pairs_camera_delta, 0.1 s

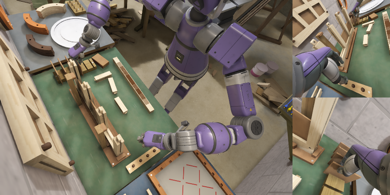R -422 -211 1014, -21 53 82, -83 35 -44, 0, tips 15 38 124, 16 53 125, 7 44 69, -10 41 61. L 16 206 754, -15 50 86, 96 29 0, 46, tips 15 -16 125, 23 -77 126, 7 -77 125, -10 -40 66. Base. Camera 927, 15 -50 -85

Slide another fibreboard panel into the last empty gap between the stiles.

R: position x=+1 y=-1 z=-1 thumb thumb_x=+2 thumb_y=+22 thumb_z=-9 index index_x=+5 index_y=-22 index_z=-11 middle middle_x=+0 middle_y=+0 middle_z=-2 ring ring_x=+0 ring_y=+0 ring_z=-2 | L: grip=+1 index index_x=+0 index_y=+0 index_z=+0 ring ring_x=+0 ring_y=+0 ring_z=-1
